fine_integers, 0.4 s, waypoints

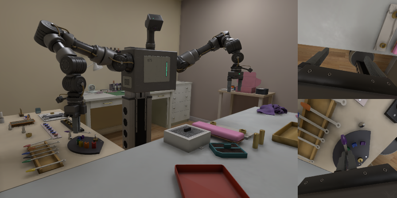R 277 -560 74, 0 -1 -100, -77 64 -1, 6. L 432 419 212, 0 0 -100, 0 -100 0, 110. Base. Camera 1108 -758 365, -80 57 -18, 58 82 2
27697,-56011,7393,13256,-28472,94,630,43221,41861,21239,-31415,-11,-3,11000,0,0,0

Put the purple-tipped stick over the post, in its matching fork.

24632,-51771,6582,9889,-29832,27,6,43258,41862,21171,-31417,-10,2,11000,-13,0,1
